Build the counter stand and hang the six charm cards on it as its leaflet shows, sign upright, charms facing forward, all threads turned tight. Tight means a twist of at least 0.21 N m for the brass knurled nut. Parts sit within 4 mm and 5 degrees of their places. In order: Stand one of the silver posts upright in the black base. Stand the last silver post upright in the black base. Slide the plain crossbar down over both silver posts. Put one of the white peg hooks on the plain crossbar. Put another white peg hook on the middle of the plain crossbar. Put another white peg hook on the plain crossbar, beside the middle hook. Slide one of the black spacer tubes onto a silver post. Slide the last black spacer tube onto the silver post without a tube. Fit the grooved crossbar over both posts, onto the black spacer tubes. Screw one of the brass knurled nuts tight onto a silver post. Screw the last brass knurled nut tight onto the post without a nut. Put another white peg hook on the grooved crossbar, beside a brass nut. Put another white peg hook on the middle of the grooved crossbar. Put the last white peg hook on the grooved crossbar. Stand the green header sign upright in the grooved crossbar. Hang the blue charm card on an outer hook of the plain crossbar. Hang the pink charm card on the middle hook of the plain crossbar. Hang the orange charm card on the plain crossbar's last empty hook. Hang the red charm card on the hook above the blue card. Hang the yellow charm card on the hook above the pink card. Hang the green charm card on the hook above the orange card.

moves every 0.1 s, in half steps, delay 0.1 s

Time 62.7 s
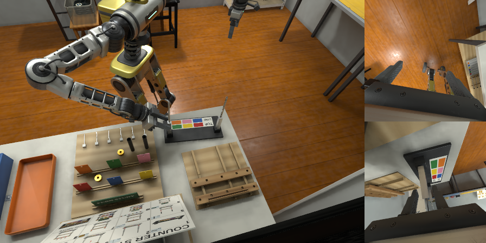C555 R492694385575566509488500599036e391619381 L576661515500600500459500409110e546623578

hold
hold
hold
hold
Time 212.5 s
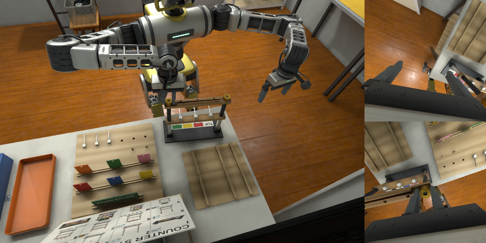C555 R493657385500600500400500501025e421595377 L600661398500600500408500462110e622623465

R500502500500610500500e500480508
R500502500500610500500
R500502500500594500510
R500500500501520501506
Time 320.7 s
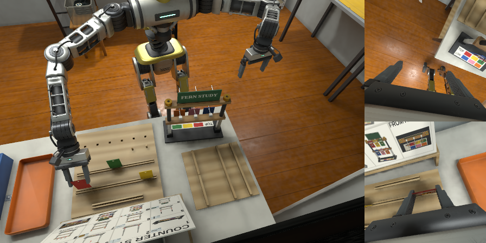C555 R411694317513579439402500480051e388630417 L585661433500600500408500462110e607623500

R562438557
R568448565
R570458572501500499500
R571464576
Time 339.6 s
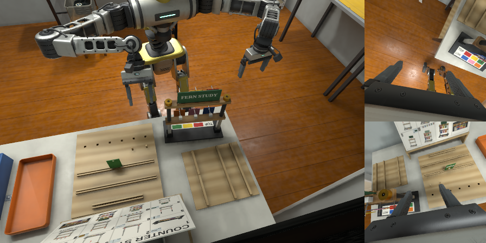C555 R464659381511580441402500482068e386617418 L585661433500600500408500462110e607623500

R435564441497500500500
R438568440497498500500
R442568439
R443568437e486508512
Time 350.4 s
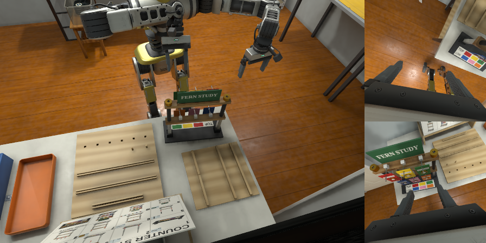C555 R501646418507582443401500487058e437591410 L585661433500600500408500462110e607622500

done
